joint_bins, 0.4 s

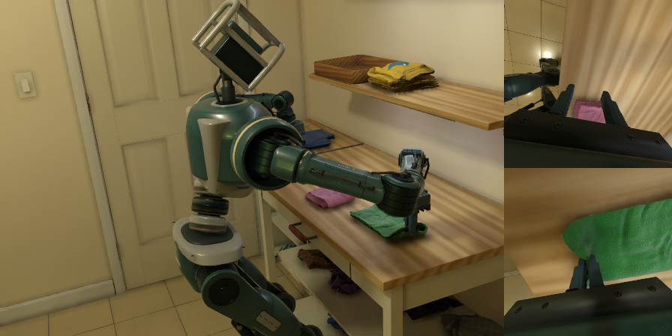R joints 69 46 -81 99 76 -86 50, 463 -215 814, -1 1 -100, -2 100 1, 6. L joints 59 81 -58 133 84 -91 -40, 337 313 913, 9 0 -100, 100 -1 9, 50. Torso joints 347. Base. Camera -376 -1358 1524, 30 89 -33, 93 -35 -9

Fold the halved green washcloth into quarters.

140 115 126 130 125 105 143 0 128 128 128 128 128 128 128 116 128 128 128 128
